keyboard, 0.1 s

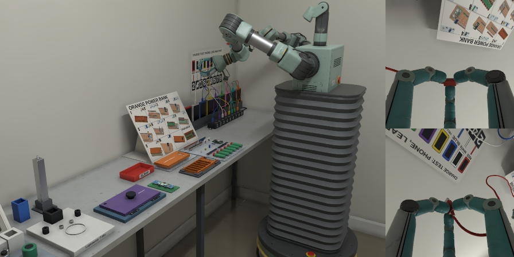R 219 168 2320, -95 26 16, -15 7 -99, 10, tips 0 -9 131, 14 6 132, -14 6 132. L 37 298 2021, -90 43 9, 13 46 -88, 16, tips 0 16 132, 14 -7 132, -14 -7 132. Base. Camera 679, 0 29 96, 100 0 0

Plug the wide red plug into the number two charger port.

R> a3 r20 s8 i7 e1 j2 x10 L> d6 f20 w6 i5 q2 l1 x15
